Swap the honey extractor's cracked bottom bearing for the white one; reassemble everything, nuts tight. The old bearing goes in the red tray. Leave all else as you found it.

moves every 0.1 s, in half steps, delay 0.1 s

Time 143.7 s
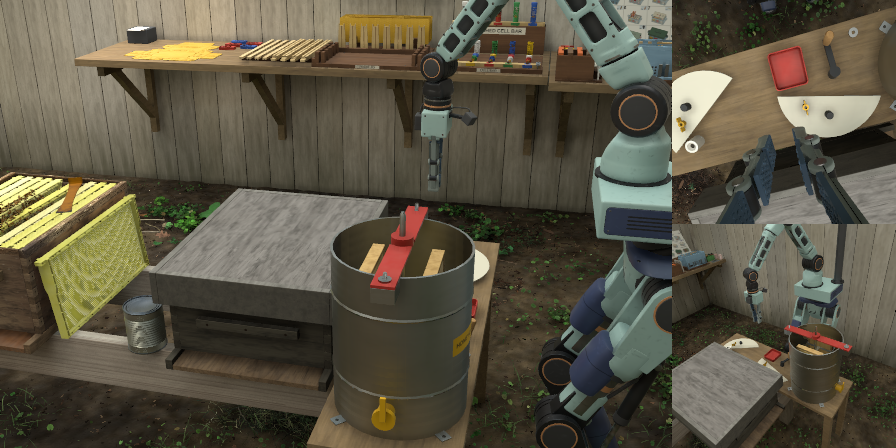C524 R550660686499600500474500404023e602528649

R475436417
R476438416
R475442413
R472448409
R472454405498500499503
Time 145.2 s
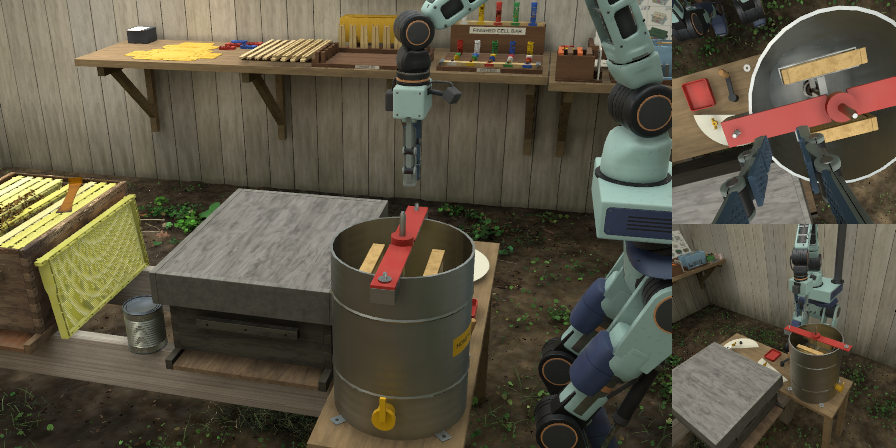C524 R526630604500600500474500403031e604524621

R469500394500500500503
R469502394
R470504397
R470508397
R470514397
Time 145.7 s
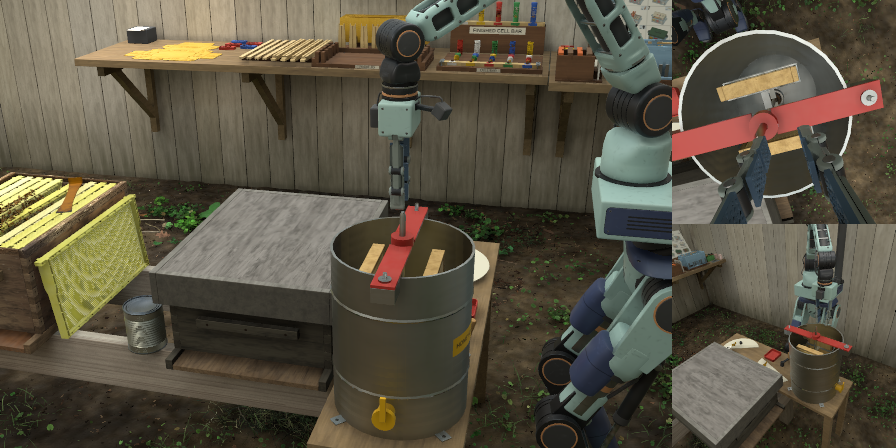C524 R518630575501600501474501403034e593533609

R471520400
R473522408
R478518428
R485514450
R492506476
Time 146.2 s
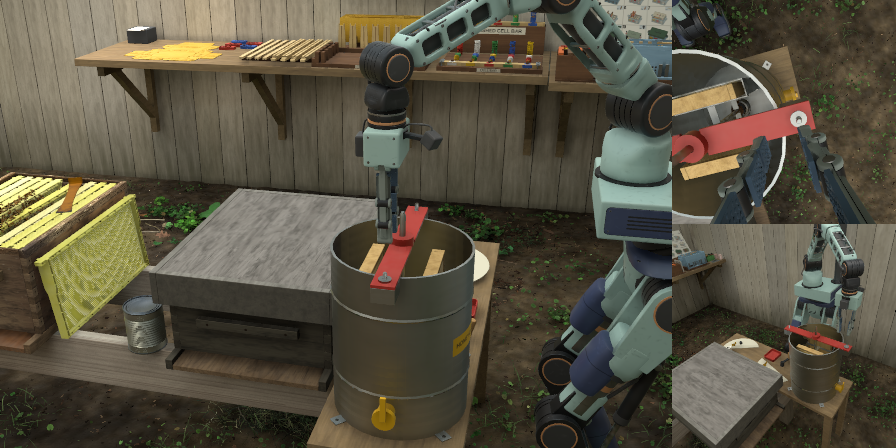C524 R512635554501600501474501403034e584545597

hold
hold
hold
R500526500
R498550499
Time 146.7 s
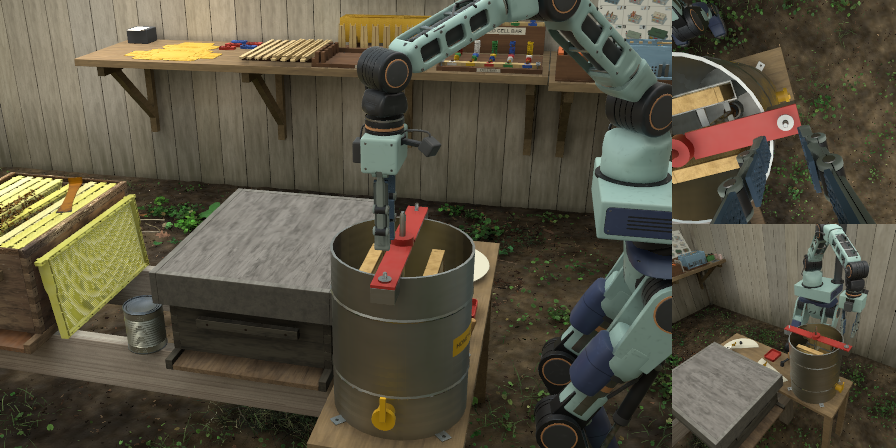C524 R512637552500600500474500403034e584545597

R498568499
R498570499
R502558501
R500536500
R500516500
